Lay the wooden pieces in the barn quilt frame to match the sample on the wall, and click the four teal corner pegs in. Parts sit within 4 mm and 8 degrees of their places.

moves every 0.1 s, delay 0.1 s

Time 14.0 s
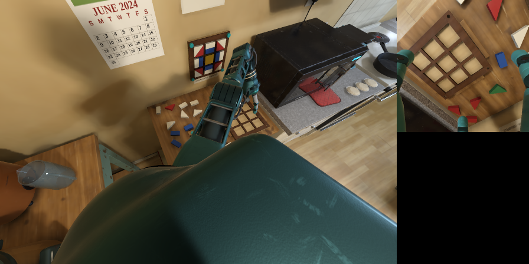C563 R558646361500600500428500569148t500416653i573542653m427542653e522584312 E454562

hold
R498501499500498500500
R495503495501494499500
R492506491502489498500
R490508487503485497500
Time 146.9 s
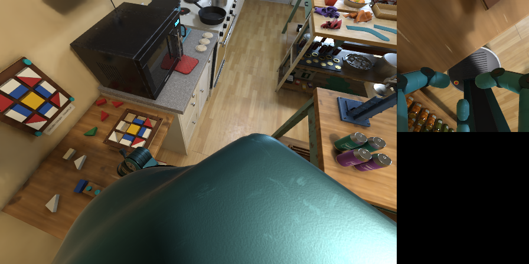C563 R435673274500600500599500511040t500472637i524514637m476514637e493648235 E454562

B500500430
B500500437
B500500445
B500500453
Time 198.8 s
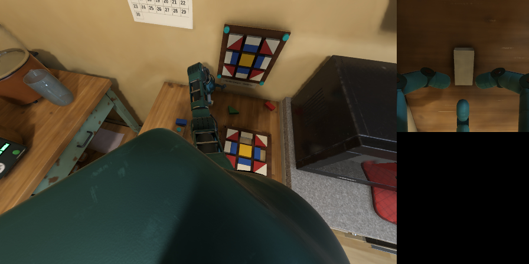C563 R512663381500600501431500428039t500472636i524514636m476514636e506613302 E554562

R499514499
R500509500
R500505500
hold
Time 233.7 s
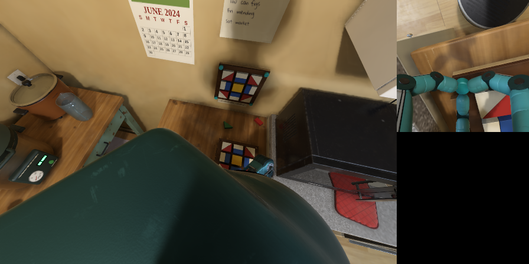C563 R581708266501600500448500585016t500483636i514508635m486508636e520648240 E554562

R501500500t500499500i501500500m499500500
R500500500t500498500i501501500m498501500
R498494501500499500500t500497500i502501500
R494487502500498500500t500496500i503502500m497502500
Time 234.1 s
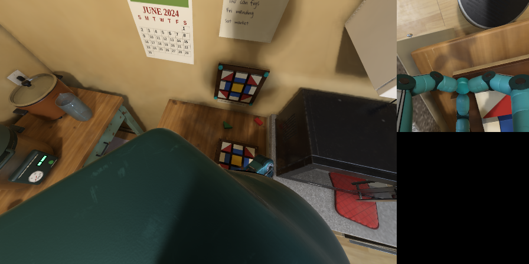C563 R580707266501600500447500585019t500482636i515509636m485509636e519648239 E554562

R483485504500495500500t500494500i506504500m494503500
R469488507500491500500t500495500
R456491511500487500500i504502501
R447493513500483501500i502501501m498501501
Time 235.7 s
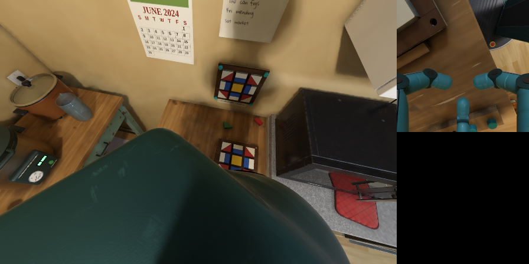C563 R495700287501600500409501458033t500475636i521512636m478512637e516648228 E554562

R441504515500478501500
R448505513500482501500
R459506511500487501500
R471506507500492502500
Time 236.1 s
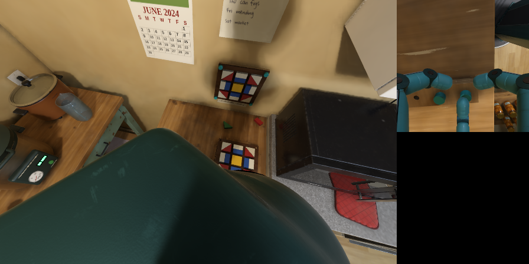C563 R472702293501600500426501433033t500475636i521512636m478512637e507648238 E554562

R485504504500496502500
hold
R500500500500500500500
hold
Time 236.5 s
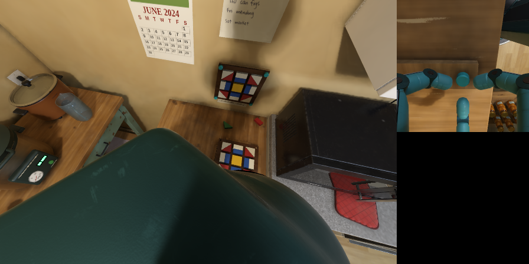C563 R466703294500600500429500429033t500475636i521512636m478512637e504648239 E554562

hold
R499507501
R499514501
R500514500
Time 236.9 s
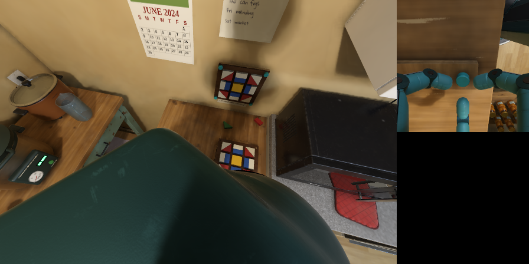C563 R466705294500600500429500429033t500475636i521512636m478512637e504648240 E554562

R500509500
hold
R500502500
hold
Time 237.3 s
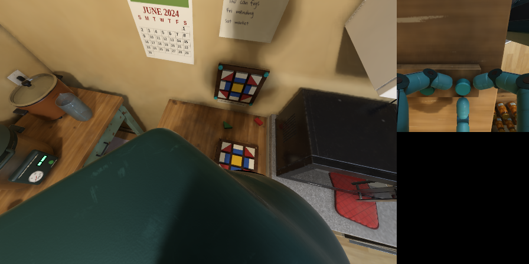C563 R466708294500600500429500429033t500475636i521512636m478512637e504648240 E554562

R500500500
Rt500503501i498499500m503498500
Rt500509501i493496500m508496500
R500499500t500504500i497498500m503498499
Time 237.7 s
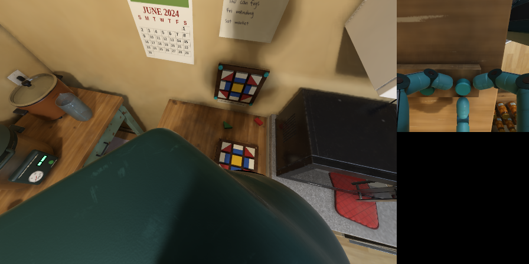C563 R466708294500600500429500429024t500480637i518510637m483510637e504648240 E554562

Rt500504497i494496496m506497496
Rt500500499i498499500m502499500
Rt500503501i497498501m503498501
Ri498499502m502499502
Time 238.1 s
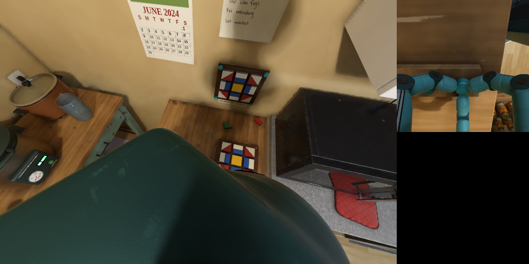C563 R466708294500600500429500429018t500482636i515509636m485508636e504648240 E554562

Rt500504501i501501501m499501501
Rt500502498i496498497m504497497
hold
Rt500503498i494497497m506497497
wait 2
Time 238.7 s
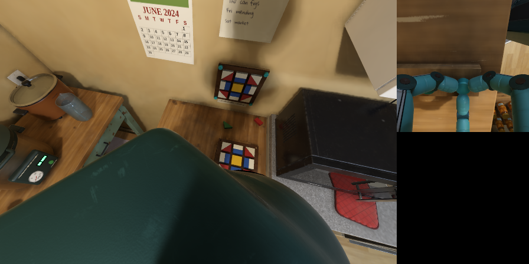C563 R466708294500600500429500429016t500484636i515509636m486508636e504648240 E554562

hold
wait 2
R500493499
R502485499
R512478497500503500500i494497497m506497497
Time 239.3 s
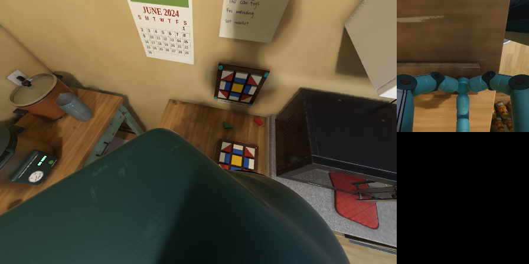C563 R466705294500600500429500429016t500484636i515508636m486508637e504648239 E554562

R525476494500508500500t500503498i493497496m507497496
R540479490500514500500t500504497i492496495m508496495
R552484487500519500500i492496495
R560490485499524500500t500505497i491496494m509496494
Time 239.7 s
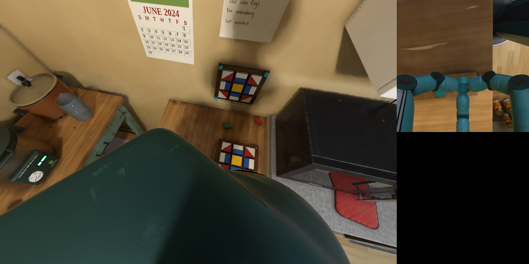C563 R484696290499600500415500447016t500484636i515508637m486508637e512648233 E554562

R564495484499529500500t500505496i490495493m510495493
R566500484500533499500t500506496i490495493m510495493
R564504485501536499500i489494493m511495493
R558508485500535499500t500507496i488494492m512494492
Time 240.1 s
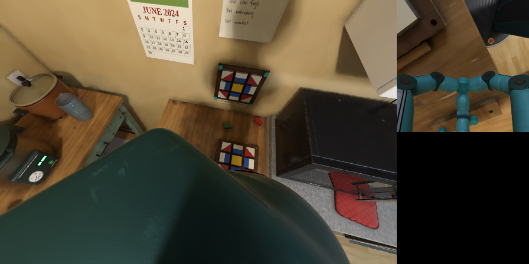C563 R511696283499600501400499492016t500484636i514508637m486508637e517647221 E554562

R550512486499532499500t500507495i487494491m513494491
R536516490499524498500
R523517494500516498500t500508494i486493490m514493490
R511512498500508499500t500509494i485493489m514493489
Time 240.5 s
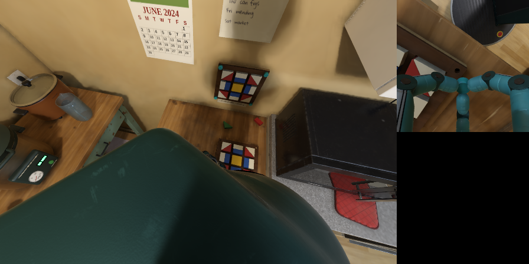C563 R524701279499600500402499521016t500484636i514508637m486508637e513647217 E554562

Ri485492489m515493489
Ri485493489m515493489
Ri485493489m515493489
Ri485493489m515493489
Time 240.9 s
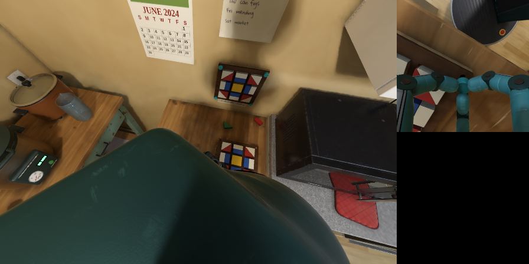C563 R525702279500600500403500524016t500484636i514508637m486508637e513647217 E554562

R500502501i485493489m515493489
R500504501i485493489m515493489
R500505501i485493489m515493489
R500505501i485493489m515493489
R500505500i485493489m515493489
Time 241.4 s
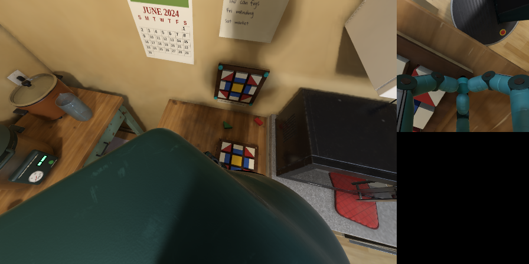C563 R525704279500600500403500523016t500484636i514508637m486508637e513647218 E554562

R500505500i485493489m515493489
R500504500i485493489m515493489
Ri485493489m515494489
R500502501t500510493i484492488m516493488
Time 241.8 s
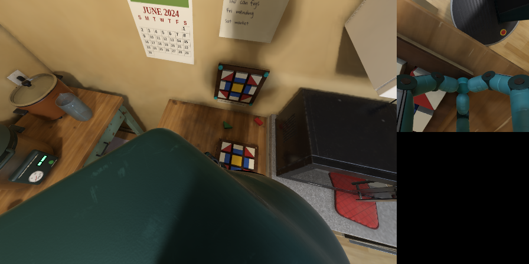C563 R525706280500600500403500524016t500484636i514508637m486508637e513647218 E554562

R499502500t500511492i482491486m518492486
R500502500t500513491i480490484m520491484
Ri480490484m520491484
R500503500i480490484m520491484
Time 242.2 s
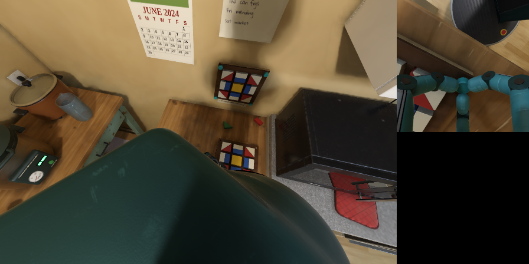C563 R525706280500600500403500524016t500484636i514508636m486508637e513647218 E554562

R501504500i480491484m520491484
R500505500i480491484m520491484
R500507500i481491484m520491484
R500509500t500512491i481491484m520491484
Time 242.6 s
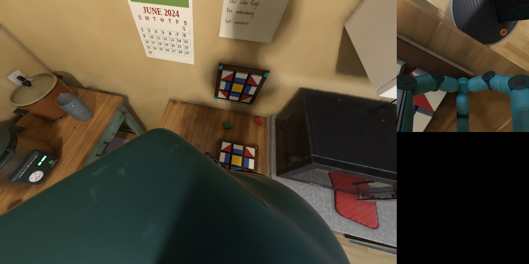C563 R525706280500600500403500524016t500484636i515508636m486508637e513647218 E554562

R500510500t500513491i480491484m520491484
Ri480491484m520491484
R500500501500500500500t500515490i479488484m521488483
Rt500515489i479488483m521488482
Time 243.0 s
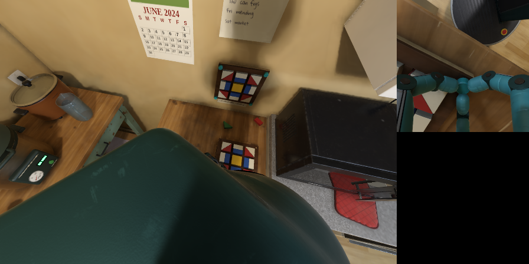C563 R525707280500600501403500524016t500484636i515508636m486508636e513647219 E554562

Ri479488482
hold
hold
hold
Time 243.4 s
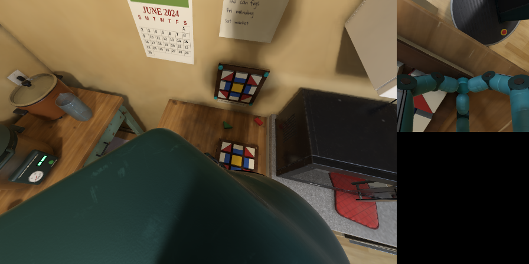C563 R525707280500600500403500524016t500484636i514508636m486508637e513647218 E554562

Rm520488483
R500501500t500507495i489494493m511494493
Rt500499500i499500500m501500500
Ri501500500m499500500
Rt500498500i502501500m498501500
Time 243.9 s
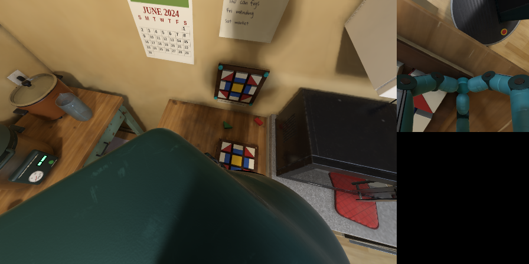C563 R525707279500600500403500524016t500484636i515508637m486508637e513647218 E554562

Rt500497500i503501500m497502500
Rt500496500i504502500m496502500
Rt500493500i506504500m493504500
Rt500494500
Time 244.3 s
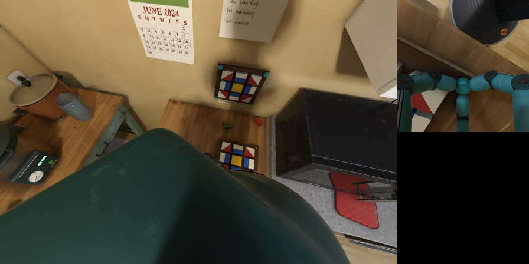C563 R524707279500600500403500524026t500479636i518511636m482511636e513647218 E554562

Rm496502500
hold
hold
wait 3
R499495501500499500500
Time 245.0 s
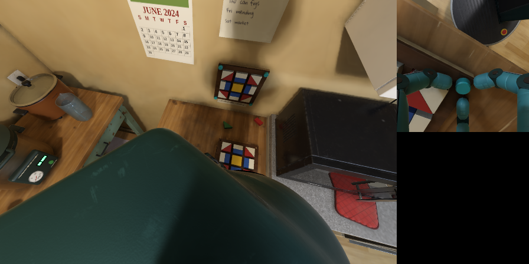C563 R525707279500600500403500524034t500475636i522513637m478513636e513647218 E554562

R498488502500498500500
R490485505500492500500
R479486510500484500500
R467489516499477500500
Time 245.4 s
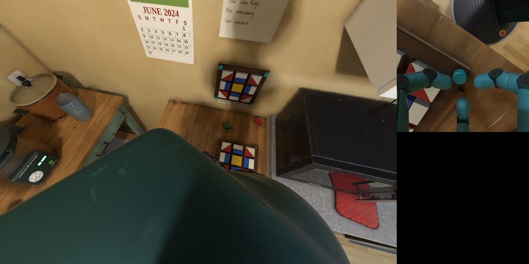C563 R518702282500600500400500508034t500475636i522513637m478513636e514647219 E554562

R457491521500471500500
R449495525500468500500
R445498527500467501500
R443500528499469501500
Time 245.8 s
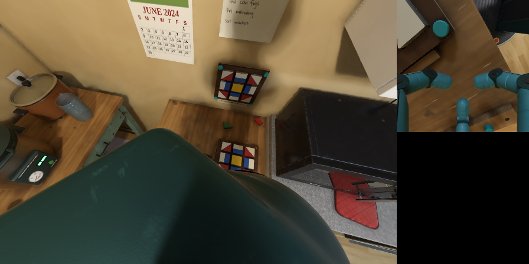C563 R500700291501600500405501468034t500475636i522513637m478513636e514648228 E554562

R443502528500472501500
R445503527500476501500
R450505524500480501500
R460507520500485501500
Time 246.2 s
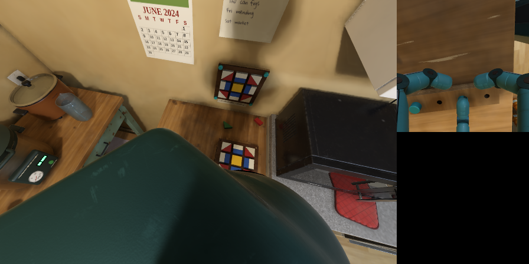C563 R478701302501600500422501437034t500475636i522513637m478513636e505648241 E554562

R471509514500489501500
R483507508500494501500
hold
hold
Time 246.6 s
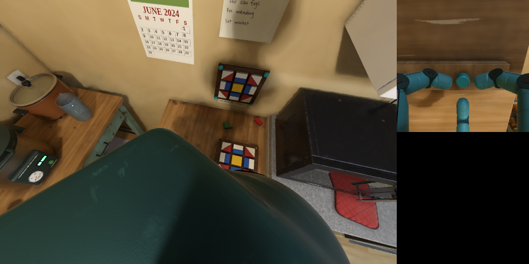C563 R469704306501600499429500429034t500475636i522513637m478513636e501647245 E554562

R501500500
hold
R500504500
R500511500
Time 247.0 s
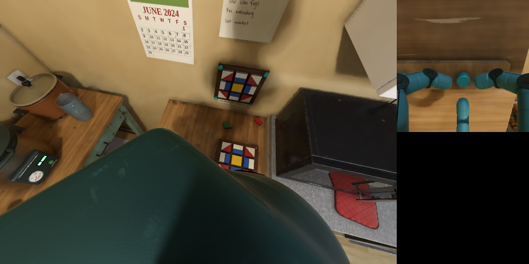C563 R469704306500600500429500429034t500475636i522513637m478513636e501647245 E554562

R500513499
R500511499
R500506499
R500502500
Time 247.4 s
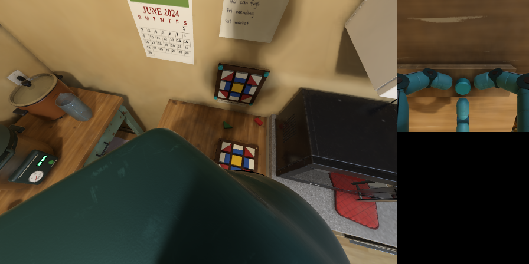C563 R469709306500600499429500429034t500475636i522513637m478513636e501647245 E554562

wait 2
R500500500501500500500t500504500i497498500m503498500
R500499500t500510500i492495500m508496500
Rt500504500i497498500m503498500
Rt500504498i494497496m506497496
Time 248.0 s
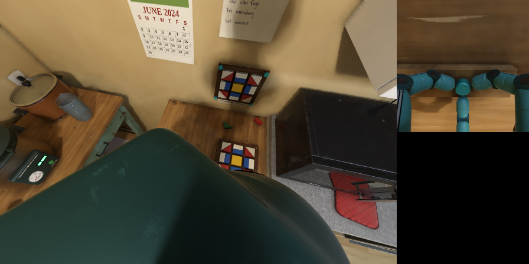C563 R469708306500600500429500429022t500482636i517510637m483510637e501647245 E554562

Rt500499500i498499500m502499500
Rt500502501i496498501m504498501
Rt500503501
Rt500504501i502501501m498501501
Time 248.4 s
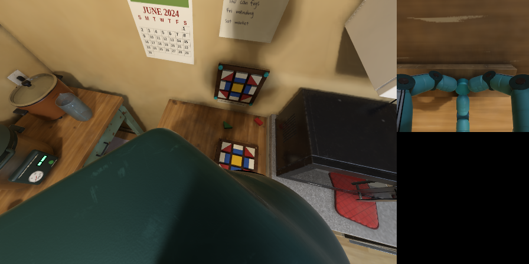C563 R469708306500600500429500429017t500483637i515508637m485509637e501647245 E554562

Rt500502498i496498497m504498497
Rt500502497i495497496m505497496
Rt500502498i493496497m506496497
hold
Ri495497498
hold
R500497500
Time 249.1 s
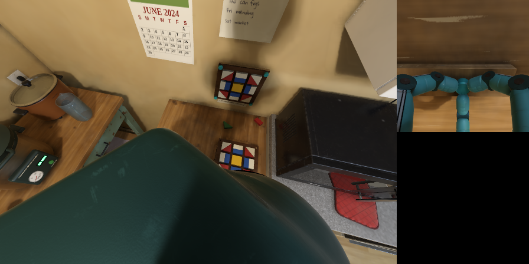C563 R469708306500600500429500429016t500484636i514508636m486508636e501647245 E554562

R500489500
R506482503500502501500i494497496
R517478507500506500500t500503498i494497496m506497496
R531479513500511500500t500504497i493496495m507497496
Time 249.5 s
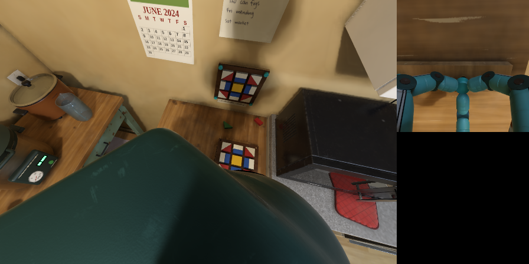C563 R471703307499600500428500431016t500483636i514508637m486508636e502647245 E554562

R544482518500516500500
R553487522500519500500t500505497i492496495m508496495
R558492525500521500500t500506496i491495493m509495494
R560495526500521499500
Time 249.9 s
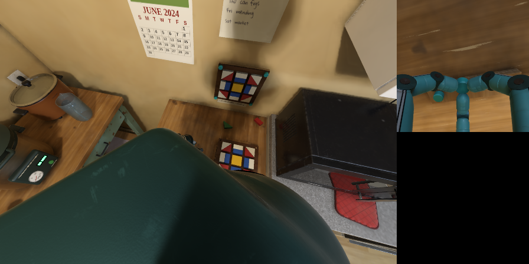C563 R493696316499600500412499453016t500483636i514508637m486508636e505647248 E554562

R561498526500520499500t500507496i489494493m510495493
R561501526500519499500t500507495i489494492m511494492
R562503527500519499500
R559506526500517499500t500508495i488493491m512493492
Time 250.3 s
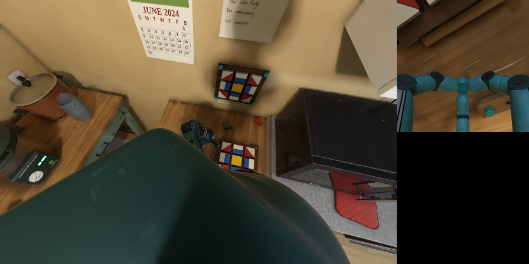C563 R515696325499600500403499476016t500483636i514508637m486508636e509645258 E554562

R553510523500514499500t500509494i487493490m513493491
R542514518500511499500
R528516512501507499500t500510493i486492489m514492489
R515513507501504499500i485492488m515492488
